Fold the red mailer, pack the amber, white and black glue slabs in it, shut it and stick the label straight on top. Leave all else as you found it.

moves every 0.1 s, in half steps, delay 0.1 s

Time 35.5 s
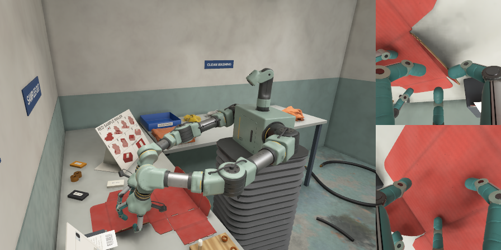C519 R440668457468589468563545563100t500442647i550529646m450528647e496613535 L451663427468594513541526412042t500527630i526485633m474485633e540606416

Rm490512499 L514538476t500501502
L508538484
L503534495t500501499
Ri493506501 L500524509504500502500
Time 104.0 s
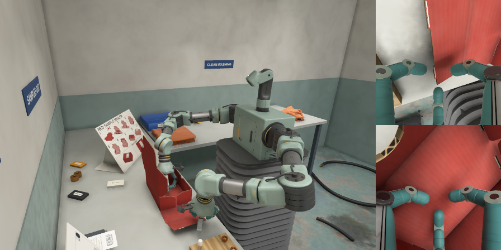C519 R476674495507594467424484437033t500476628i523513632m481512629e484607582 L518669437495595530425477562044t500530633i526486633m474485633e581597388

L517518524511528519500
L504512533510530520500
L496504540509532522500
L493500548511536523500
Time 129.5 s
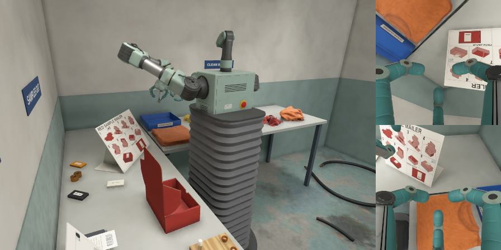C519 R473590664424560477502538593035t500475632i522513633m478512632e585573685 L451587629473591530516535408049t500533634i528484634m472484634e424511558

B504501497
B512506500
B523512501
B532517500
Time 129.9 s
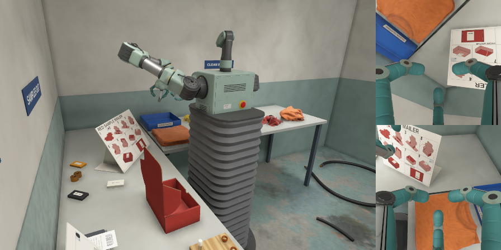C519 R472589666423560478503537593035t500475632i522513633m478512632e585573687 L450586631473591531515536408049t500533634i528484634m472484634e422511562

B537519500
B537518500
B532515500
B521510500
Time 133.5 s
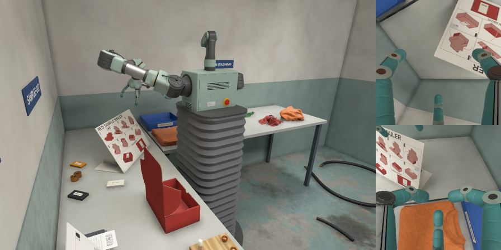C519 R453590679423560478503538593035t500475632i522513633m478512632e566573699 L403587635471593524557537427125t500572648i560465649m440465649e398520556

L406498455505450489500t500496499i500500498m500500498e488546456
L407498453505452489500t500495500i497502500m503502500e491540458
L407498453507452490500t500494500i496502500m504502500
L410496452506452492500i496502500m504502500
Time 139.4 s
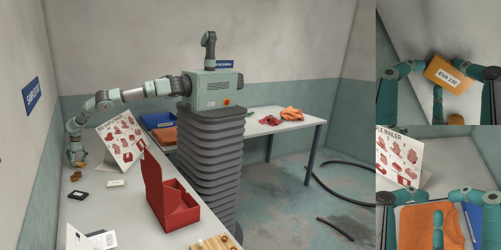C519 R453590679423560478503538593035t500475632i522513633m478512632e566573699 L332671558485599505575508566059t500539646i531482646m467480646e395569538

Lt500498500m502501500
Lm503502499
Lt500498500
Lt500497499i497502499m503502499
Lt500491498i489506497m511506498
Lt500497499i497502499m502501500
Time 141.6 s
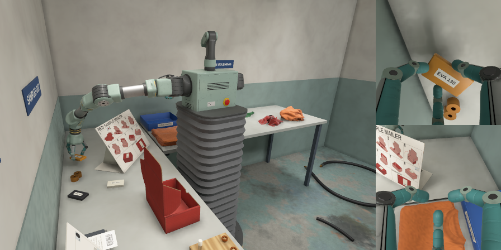C519 R454590679423560478503538593035t500475632i522513633m478512632e567573699 L334659557485599505575508566048t500535646i523487644m470482646e396560529

hold
R509496500501502498500t500498500i502501500m498501500 L504488500i494504497m511513495
R543494507500512491500 L504456500t500489497
R582490515501522483500t500496500i503502500m497502500 L504420500
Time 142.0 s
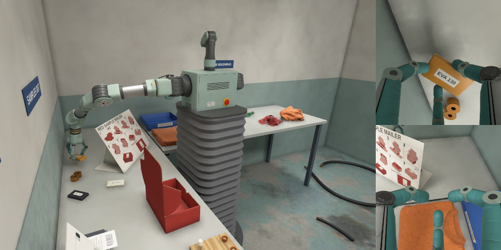C519 R453590679424561478503538593035t500474632i522513633m478513632e567573699 L334659558485599505575508566048t500535646i522487644m470482646e396560529

R611486522500530476500m497502500 L504392500500500500500
R624486524500534471500t500497500i503502500m497502500 L505380498
R625486526501534470500t500496501i503502500m497502501 L505378498
R623490525501534470500 L503380499
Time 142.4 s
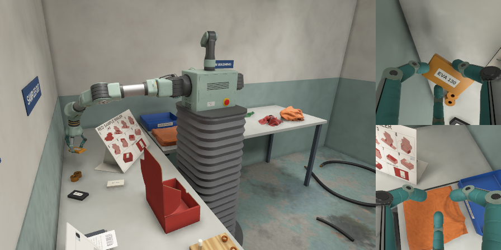C519 R469589682429569489521536591043t500471632i525515633m475515632e578566701 L334644558485599505575508566048t500535646i522487644m470483646e399556521

R620488526501534470500t500496503i504502503m496502503 L501380498
R620488526501534470500i504502504m496502504 L501380498
R622488527501536470500t500496505i504502505m496502505 L503380499
R623488525501536470500t500498502m497502504 L505380503500502500500
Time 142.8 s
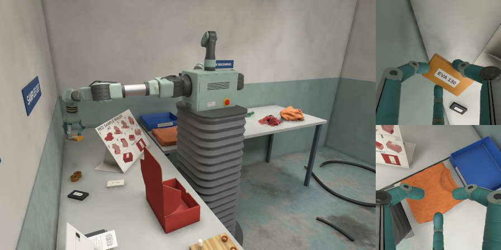C519 R489587687441581503544530585052t500466635i529517635m471517635e591557701 L334625558485599505575508566048t500535646i522487644m470483646e401554516

R623488525501534470500t500495505i503502504m497502504 L513386524502510501500
R623488525501534470500t500497503i502501503 L522394552505520504500
R622488527501534470500t500496505i503502505m497502504 L533412584506524505500
R622490527499536469500t500498502i502501503 L540430606506524505500i495504498
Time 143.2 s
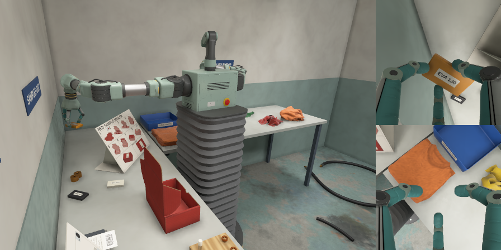C519 R510586692457589514565520574061t500462640i533519640m467519640e602548698 L335606561484599507578508562048t500535646i522487644m470483646e401553515

R620490526499536469500t500497504i504502505m496502505 L548444618505522504500
R620490526501534470500t500497503i502501503m498501503 L552452622505520504500
R620490526501534470500t500495504i504502503m496502503 L557458622505518504500
R622488527501534470500i501501502m499501502 L560464621505516503500
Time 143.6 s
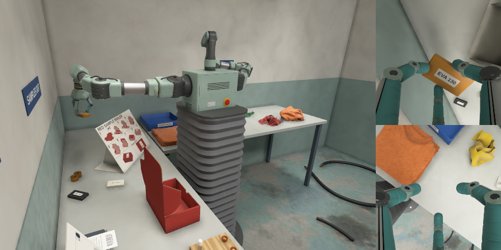C519 R530585697477595521581507558069t500458644i537522645m463522645e612542694 L342596580482598512585509552048t500535646i522487644m470483646e399550521

R622488527501534470500t500495501i504502501m496502501 L564466621505516503500e481472562
R615490524500532471500 L567470620505516503500
R583492517501524480500 L572470619505518504500i496504498m511513495
L576474614506518505500
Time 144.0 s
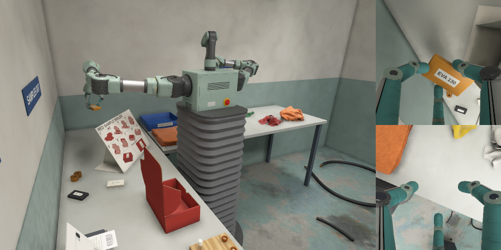C519 R550584702498597524591492542078t500453646i540523647m460523646e621538689 L352590600482597516589509544048t500535646i522487644m470483646e396546530

L586478608507520503500
R504498500 L594482600507520503500
L604486589507520503500
L614490577505520504500
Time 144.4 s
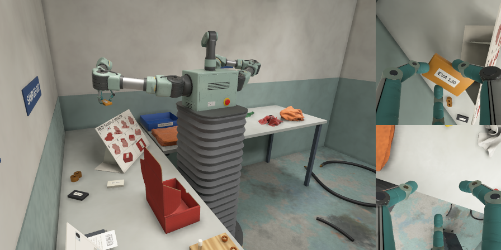C519 R556583703503597523592488536080t500452646i541524647m459524646e623537688 L365587619482596522594510534048t500535646i522487644m470483646e394543539

L622492569505520504500
L626492565505522503500
L627494563507520503500e497486556
L626494562507520503500e499484566
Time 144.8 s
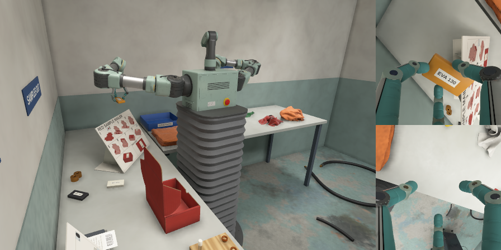C519 R556583703504597524592488536080t500452646i541524647m459524646e623537688 L384586632482595526597512523048t500535646i522487644m470483646e393542547

L626496560505520503500i497503498e500484573
L626494560505520503500e504482584
L626494560505520503500
L627496558505518503500
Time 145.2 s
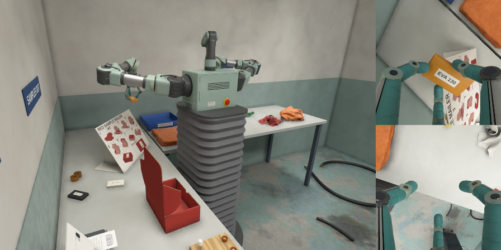C519 R556583703504597524592488536080t500452646i541524647m459524646e623537688 L405585643483593532598514512048t500535646i523487644m470483646e393539558

L627496558505518503500t500487496i496504499m512514495
L628496557505518504500
L629496555505520504500
L630496553507518503500
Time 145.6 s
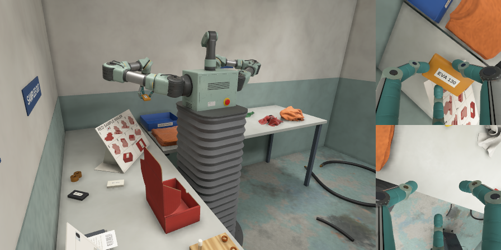C519 R556583703504597524592488536080t500452646i541524647m459524646e623537688 L426585654485592536599516502048t500535646i523488644m470483646e395536575

L630496553507518503500t500488496i497503498m510514495
L631496551505518503500
L629496550505518503500t500489497i498502499m510513496
L630496549505518503500
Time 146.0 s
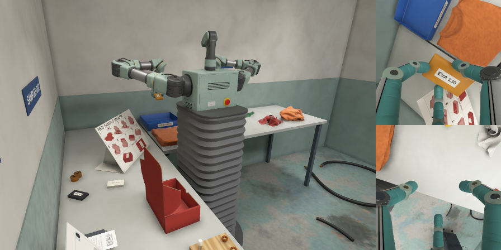C519 R556583703504597524592488536080t500452646i541524647m459524646e623537688 L448585663486590540598518492048t500535646i523488644m469483646e403533594

L631496547505518503500t500486496i496502499m512514495
L631496545505518503500
L632496543505516503500
L631496540505516503500t500488497i497502499m511513495
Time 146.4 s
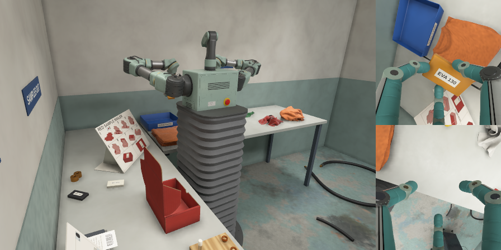C519 R556583703503597524592488536080t500452646i541524647m459524646e623537688 L470585672489589544596520483048t500535646i522488644m469483646e415530613

L632498539505516503500e600500588
L631498536505518504500e603502580
L632498534505518503500t500489497i498501499
L627496532505516503500
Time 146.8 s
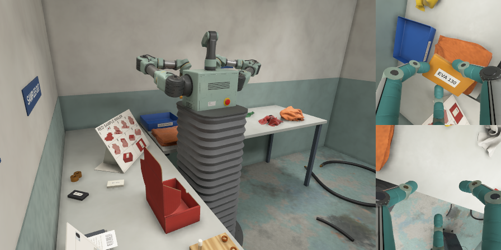C519 R556583703503597524592488536080t500452646i541524647m459524646e623537688 L492584680491588547594523475048t500535646i522488645m469483646e432529628

L590496521
L548496510i499501499
Lm511512495
hold
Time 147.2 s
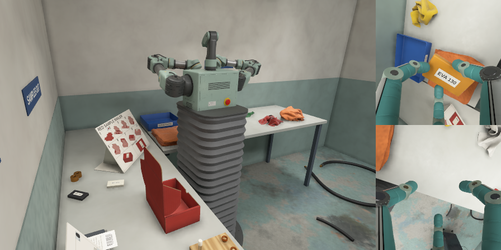C519 R557584703503597524592488536080t500452646i541524647m459524646e623537688 L509584685493587549592525469048t500535646i522488644m469483646e446528636

Lt499488496m512513495
hold
Lt499487496i497502499m513514494
hold
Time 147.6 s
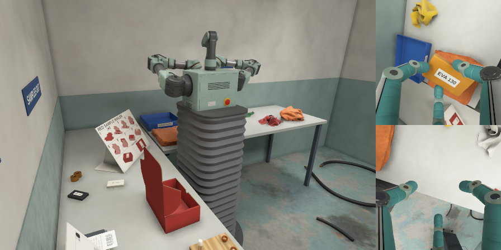C519 R556583703504597524592488536080t500452646i541524647m459524646e623537688 L509584685494587549592525469048t500535646i523488644m469483646e446528636

R500496496 L498498495m514515494
R498496495 Lm513514494
Lm512514495
hold
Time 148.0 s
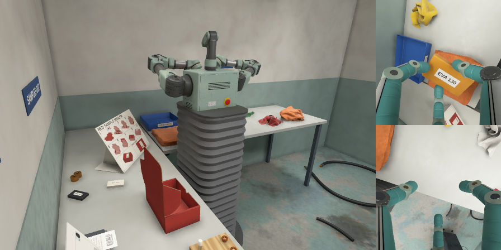C519 R556583703503597524592488536080t500452646i541524647m459524646e623537688 L510584685493587549592525469048t500535646i523488644m469483646e446528636

L498498495
hold
hold
B499499503
Lt499488496i498501499 B496497512
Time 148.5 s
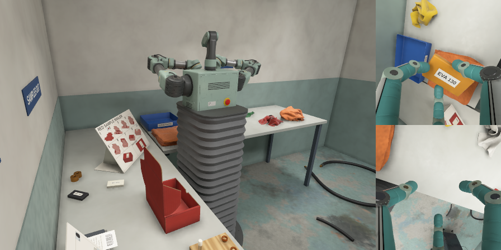C519 R556583703503597524592488536080t500452646i541524647m459524646e623537688 L509585684494587549592525469048t500535646i523488644m469483646e446528636

B492494525
B487491539
Lt499487496i497501499m514515494 B484488551
Lt499485496m515516493 B481486561
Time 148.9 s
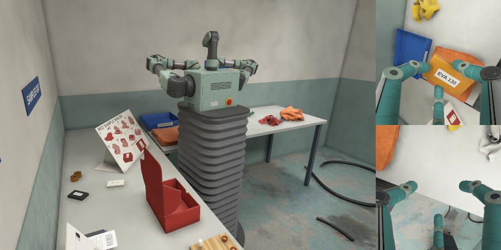C519 R551584703502597524590488543080t500452646i541524647m459524646e619537692 L505585681490587549594525475048t500535646i523488644m469483646e446528628

Lt499485496i496502499 B479484568
Lt499486496m514515494 B477482573
Lt499487496i497502499m513515494 B476481576
Lt499488497i497501499 B476481577
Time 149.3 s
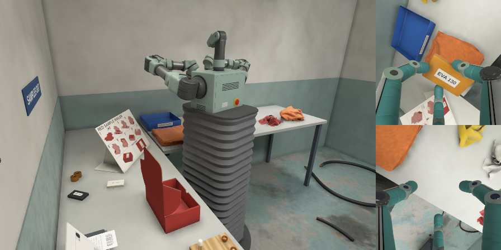C519 R536583699497597524580488559080t500452646i541524647m459524646e605537702 L496584669481587546597525494048t500535646i522488644m469483646e447528606

Lt499488497i498501499m512514495 B477482574
Lt499489497 B479483569
L499498497t499489497m511513495 B481485561
Lt499489497 B483487552
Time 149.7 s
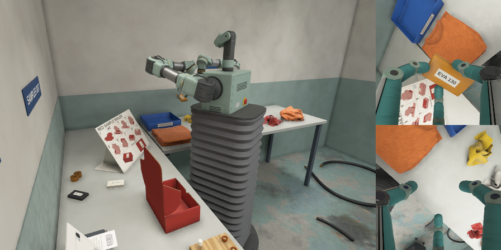C519 R521583692492597522565488575080t500452646i541524647m459524646e587537710 L488585654471587541596525515048t500535646i522488644m469483646e454528581

Li499500499 B487490541
B491494528
B496497514
Lt499487496i498501499m514514494 B499500506
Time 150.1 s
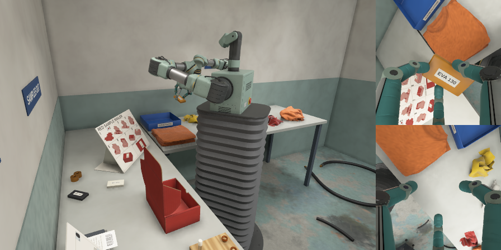C519 R513583687489597521555488583080t500452646i541524647m459524646e576537713 L485585645466587537593525527048t500535646i523488644m469483646e461529568

Lt499486495i497502499m515515493 B500502508
B500503515
Lt499486496i496502499 B500505524
Lt499487496m514515494 B500506531
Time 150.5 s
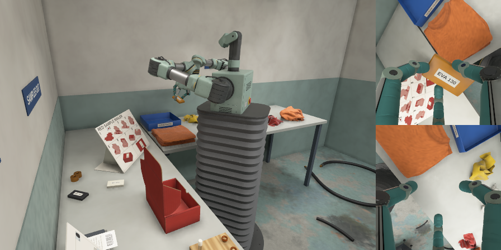C519 R509584685489597521552488585080t500452646i541524647m459524646e571537712 L482585642465587536592525530048t500535646i523487644m469483646e461529564

Lt499486496i495502498m515516493 B500508539
Lt499487496m514515493 B500509546
B500511553
Lt499487496i497502499m513515494 B500512558
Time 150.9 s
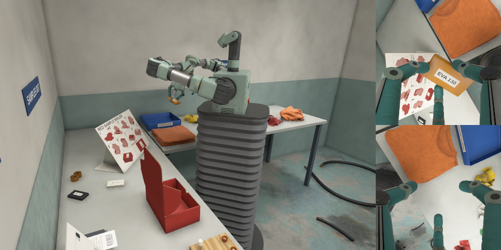C519 R496583674486597519542488590080t500452646i541524647m459524646e554537709 L474585628461587532588525540048t500535646i522487644m469483646e461528549

B501513564
B500514569
B500515574
B500516577
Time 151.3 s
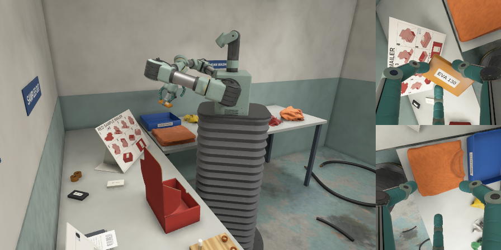C519 R475583653483597517525488596080t500452646i541524647m459524646e526537698 L462585604456587524579525556048t500535646i522487644m469483646e464528524

B500516580
B500517582
B500517584
B500518585
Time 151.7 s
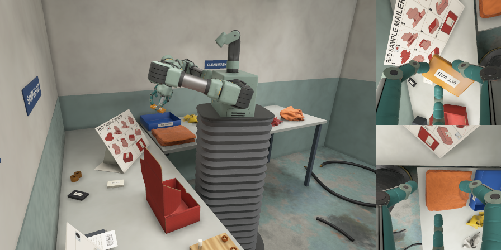C519 R455583622480597512502488599080t500452646i541524647m459524646e495537678 L454585572452587513564525573048t500535646i522487644m469483646e475528494

B499517585
B499517584
B500517582
B500517580
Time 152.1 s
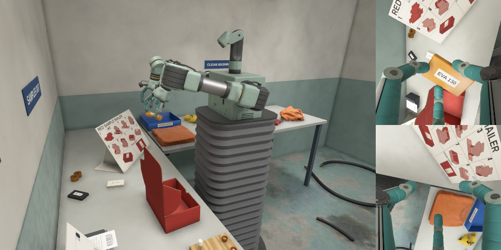C519 R443583585477597507477488596080t500452646i541524647m459524646e467537649 L455585536450587500544525587048t500535646i522487644m469483646e495528466

B500516577
B500515573
B500514569
B500513564
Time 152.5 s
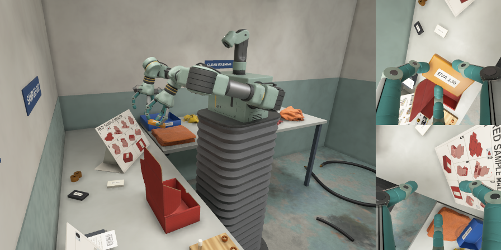C519 R441583549476597501455488589080t500452646i541524647m459524646e449537617 L463585504451587489523525594048t500535646i522487644m469483646e518528445

B500512558
B500510552
B500509546
B500508538
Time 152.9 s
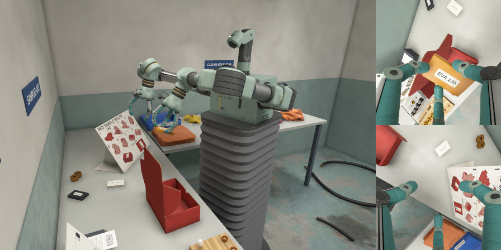C519 R444583522476597497440488579080t500452646i541524647m459524646e441537591 L475585481454587481506525597048t500535646i522487644m469483646e538528434

B500506531
B500505523
B500503516
hold
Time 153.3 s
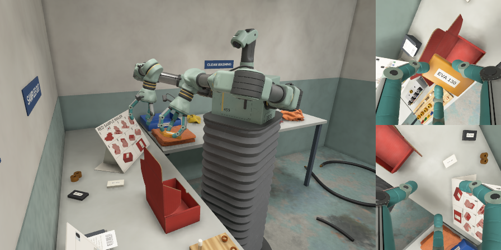C519 R448583507477597495433488573080t500452646i541524647m459524646e438537575 L483585470456587476496525597048t500535646i522487644m469483646e551528429

hold
hold
Li496501499
hold
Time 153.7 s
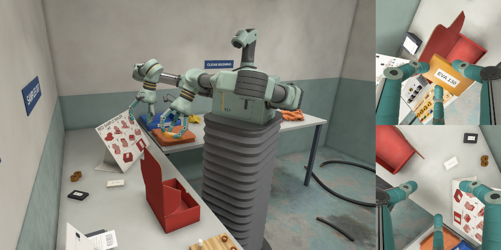C519 R449583506477597494432488572080t500452646i541524647m459524646e438537574 L483585469457587476495525597048t500535646i522487644m469483646e552528428

hold
R504498500 L504498500
R504504502e500510500 L504504502e497510501
R503516504e500520500 L503516504t499488497i497501499e497522501
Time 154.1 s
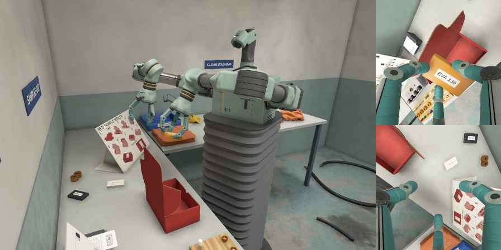C519 R449583506477597494432488572080t500452646i541524647m459524646e438537573 L484585469456587476495525597048t500535646i522487644m469483646e552528428

R502530501e499536497 L504530502e500536500
R502544501e499548497 L504544502e500550500
R503556499e499558497 L503556499e498560499
R504560500e499560497 L503560499m512514495e498564499
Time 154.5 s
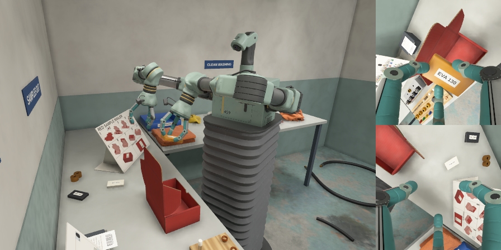C519 R449588506477597494432488572080t500452646i541524647m459524646e438542574 L484589469457587476495525597048t500535646i522487644m469483646e552533428

R504560500e499560497 L504560500e498564499
R504556500e499558497 L504556500e498560499
R504548502e499554497 L504550502e500556500
R504548502e499554497 L504548502e500554500
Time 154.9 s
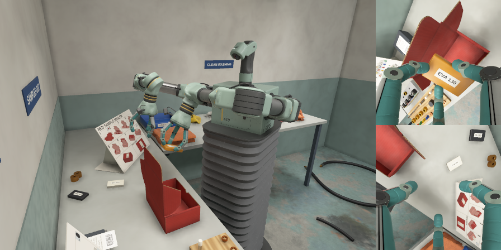C519 R449599506477597495432488572080t500452646i541524647m459524646e438552574 L484600469457587476495525597048t500535646i522487644m469483646e552543428

R504550502e501554498 L504550502e500556500
R504552500e499556497 L504552500t499489497i498501499m512513495e500558500
R503552499e499556497 L504552500t499489497e500558500
R503550499e499556497 L503552499t499488497e500558500
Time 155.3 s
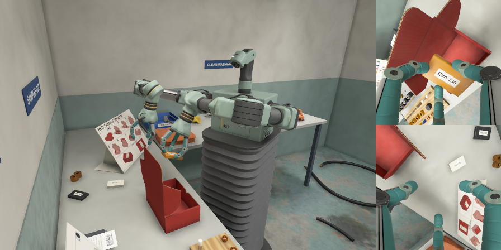C519 R449608506477597494432488572080t500452646i541524647m459524646e438561574 L484609469457587476495525597048t500535646i522487644m469483646e552552428

R503550499e499556497 L502550501t499488496e500558500
R504552502e499558497 L502552501m513514494e500558500
R504552502e499556497 L504550502e498558499
R504544502e499550497 L504544502e500552500
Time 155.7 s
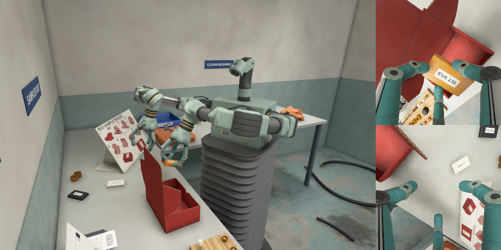C519 R449617506477597494432488572080t500452646i541524647m459524646e438570574 L483618469457587476495525597048t500535646i522487644m469483646e552561428

R504546500e499550497 L504546502t499486496i497502499m515515493e500552500
R504548500e499552497 L504548500t499486496e500554500
R503546499e499552497 L504548500t499487496m514515493e500554500
R502536501e501548498 L503538499t499488497m513514494e502548501
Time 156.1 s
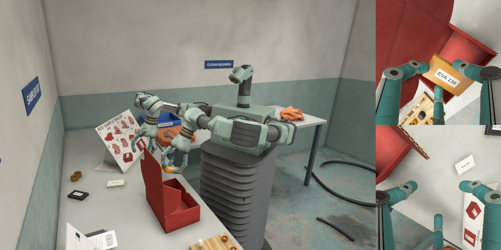C519 R449626506477597494432488572080t500452646i541524647m459524646e438578574 L484627469457587476495525597048t500535646i522487644m469483646e552570428

R502522501 L502524501e502532501
Lt499487496e500520500
hold
hold
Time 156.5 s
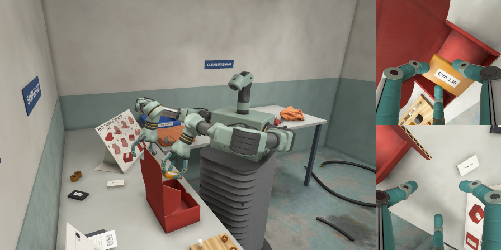C519 R449631506477597494432488572080t500452646i541524647m459524646e438585574 L483632469457587476495525597048t500535646i522487644m469483646e552576428

hold
hold
hold
L494530504500502500500
L486556507
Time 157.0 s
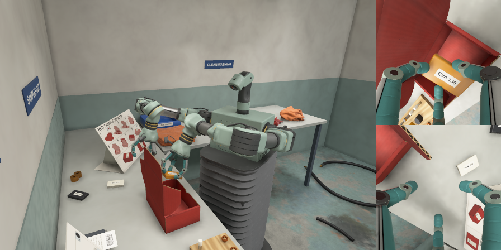C519 R449631506477597494432488572080t500452646i541524647m459524646e438585574 L483632469457587476495525597048t500535646i522487644m469483646e552576428

L486556507
L492532503
hold
R504498500
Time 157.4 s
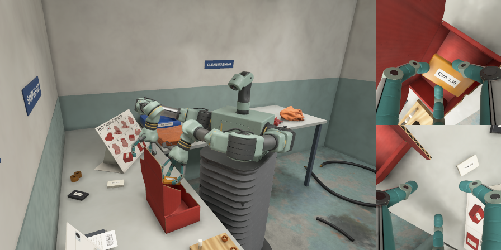C519 R449631506477597494432488572080t500452646i541524647m459524646e438585574 L481640470457587476496525597048t500535646i522487644m469483646e549581429

L504498502
hold
L500514500
L496544498
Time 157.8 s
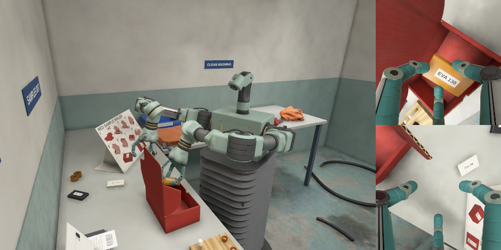C519 R449631506477597494432488572080t500452646i541524647m459524646e438585573 L481641470456587476496525597048t500535646i522487644m469483646e549582429

L494572495
L492590494
L492586494497502501500
L494574495
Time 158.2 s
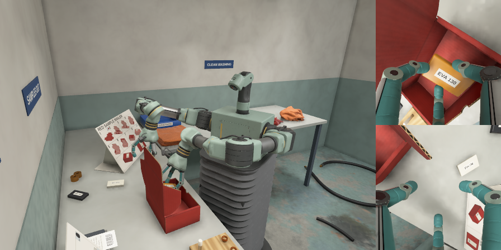C519 R449631506477597494432488572080t500452646i541524647m459524646e438585573 L480651469456587476496525597048t500535646i522487644m469483646e548588429

L495560496e496552498
L497550496
L496542498
L496540498
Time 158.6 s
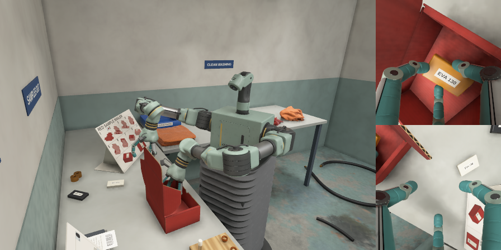C519 R449631506477597494432488572080t500452646i541524647m459524646e438585573 L478662468456586475497526597048t500535646i522487644m469483646e547597429

L498532499t500494499i499501500m507507498e496520503
L500520500t500501500i501500500m500501500e496510503
Lt500502500i503498501m498500500
Lt500503500i504497501m497499500
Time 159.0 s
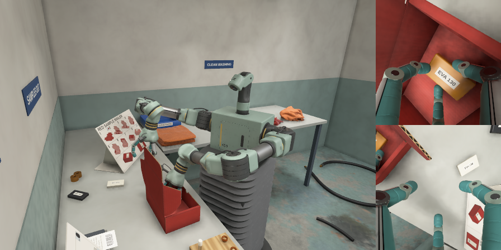C519 R449631506477597494432488572080t500452646i541524647m459524646e438585573 L477668468456586475497526597047t500536646i521488644m469482646e546601430

Lt500503500i505497501m497499500
Lt500507500i511493501m493497500
Lt500506500i512493501m494497500
Lt500503500i510494501m497498500
